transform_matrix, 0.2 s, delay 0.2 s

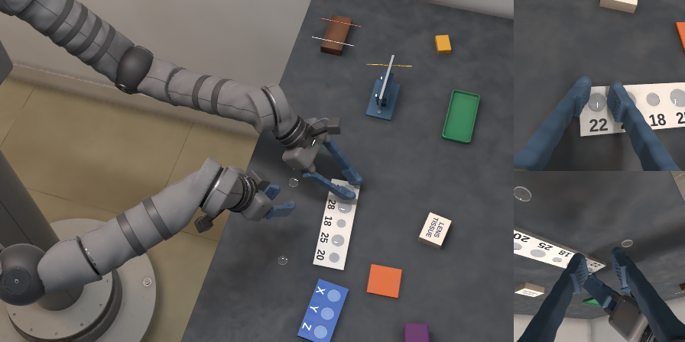R 655 158 881, 25 49 -84, -89 46 0, 30. L 761 268 830, 71 -1 -70, -1 -100 0, 21. Camera 965 -454 2169, -25 44 -86, 91 42 -5
right matrix: -0.381 -0.890 0.251 0.655 -0.746 0.456 0.485 0.158 -0.546 -0.002 -0.838 0.881; gripper: 0.030
left matrix: 0.705 -0.014 0.709 0.761 -0.011 -1.000 -0.008 0.268 0.709 -0.002 -0.705 0.830; gripper: 0.021

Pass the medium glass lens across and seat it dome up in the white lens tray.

right matrix: -0.381 -0.890 0.251 0.655 -0.746 0.456 0.485 0.159 -0.546 -0.002 -0.838 0.881
left matrix: 0.704 -0.013 0.710 0.761 -0.011 -1.000 -0.007 0.269 0.710 -0.003 -0.704 0.829; gripper: 0.036
